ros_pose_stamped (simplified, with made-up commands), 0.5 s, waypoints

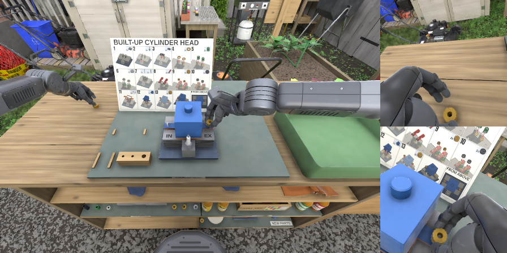R 464 -73 101, -1 32 -95, 99 11 3, 18, tips 15 28 124, 24 61 126, 7 62 125, -10 43 56, -22 42 51. L 658 457 46, 17 -29 -94, -86 -50 0, 37, tips 15 -21 124, 24 -73 126, 6 -73 125, -10 -40 66, -22 -39 60. Base. Head 0 45. Camera 72 0 496, 68 0 -73, 0 -100 0
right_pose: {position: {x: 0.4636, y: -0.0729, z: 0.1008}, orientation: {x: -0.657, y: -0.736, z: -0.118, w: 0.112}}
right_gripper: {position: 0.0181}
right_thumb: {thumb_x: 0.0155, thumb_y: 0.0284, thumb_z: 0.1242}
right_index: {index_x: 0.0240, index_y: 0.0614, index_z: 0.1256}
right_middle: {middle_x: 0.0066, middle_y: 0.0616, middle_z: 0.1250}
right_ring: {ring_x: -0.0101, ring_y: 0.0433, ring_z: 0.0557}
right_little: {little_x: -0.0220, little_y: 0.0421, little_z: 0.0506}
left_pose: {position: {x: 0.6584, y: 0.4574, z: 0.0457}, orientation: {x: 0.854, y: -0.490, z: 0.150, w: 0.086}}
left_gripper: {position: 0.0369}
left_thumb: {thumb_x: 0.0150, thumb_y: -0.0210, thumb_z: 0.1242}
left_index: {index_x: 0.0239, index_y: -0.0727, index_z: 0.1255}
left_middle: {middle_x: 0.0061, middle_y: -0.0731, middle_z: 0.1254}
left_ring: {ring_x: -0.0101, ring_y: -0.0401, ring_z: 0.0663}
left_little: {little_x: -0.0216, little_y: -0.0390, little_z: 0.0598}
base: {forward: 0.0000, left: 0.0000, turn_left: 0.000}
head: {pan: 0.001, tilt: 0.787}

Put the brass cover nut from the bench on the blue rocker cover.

right_pose: {position: {x: 0.4636, y: -0.0730, z: 0.1002}, orientation: {x: -0.657, y: -0.736, z: -0.118, w: 0.112}}
right_gripper: {position: 0.0036}
right_thumb: {thumb_x: 0.0163, thumb_y: 0.0418, thumb_z: 0.1204}
right_index: {index_x: 0.0223, index_y: 0.0523, index_z: 0.1227}
right_middle: {middle_x: 0.0060, middle_y: 0.0566, middle_z: 0.1230}
right_ring: {ring_x: -0.0102, ring_y: 0.0436, ring_z: 0.0556}
right_little: {little_x: -0.0214, little_y: 0.0417, little_z: 0.0510}
left_pose: {position: {x: 0.6579, y: 0.4573, z: 0.0163}, orientation: {x: 0.854, y: -0.490, z: 0.150, w: 0.087}}
left_thumb: {thumb_x: 0.0152, thumb_y: -0.0212, thumb_z: 0.1242}
left_index: {index_x: 0.0238, index_y: -0.0724, index_z: 0.1248}
left_middle: {middle_x: 0.0061, middle_y: -0.0727, middle_z: 0.1247}
left_little: {little_x: -0.0214, little_y: -0.0390, little_z: 0.0599}
base: {forward: -0.0001, left: -0.0001, turn_left: 0.000}
